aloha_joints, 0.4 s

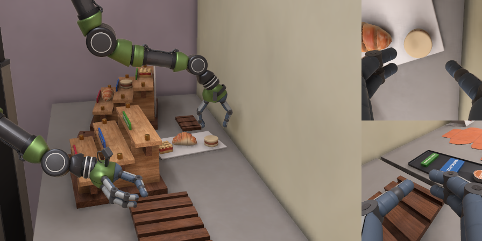R joints 1 -23 80 144 -26 -50, 461 -255 142, 87 -43 -26, -45 -90 0, 21, tips 0 -20 145, 12 18 147, -12 19 147. L joints 18 15 65 11 -41 164, 589 375 100, -1 -1 -100, 99 13 -1, 66, tips 0 42 146, 12 -41 146, -12 -41 147. Torso joints 816. Base. Camera 746 -1242 753, -16 92 -37, 99 17 0
[0.321, 0.258, 1.127, 0.191, -0.709, 2.855, 0.52, 0.000, 0.042, 0.146, 0.012, -0.041, 0.146, -0.012, -0.041, 0.147, 0.012, -0.401, 1.394, 2.513, -0.455, -0.872, 0.16, 0.000, -0.020, 0.145, 0.012, 0.018, 0.147, -0.012, 0.019, 0.147, 0.816, 0.000, 0.000, 0.000]

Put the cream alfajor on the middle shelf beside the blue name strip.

[0.325, 0.267, 1.093, 0.177, -0.676, 2.875, 0.52, 0.000, 0.042, 0.146, 0.012, -0.042, 0.146, -0.012, -0.041, 0.147, 0.012, -0.401, 1.394, 2.514, -0.455, -0.873, 0.16, 0.000, -0.020, 0.145, 0.012, 0.019, 0.146, -0.012, 0.018, 0.147, 0.816, 0.000, 0.000, 0.000]
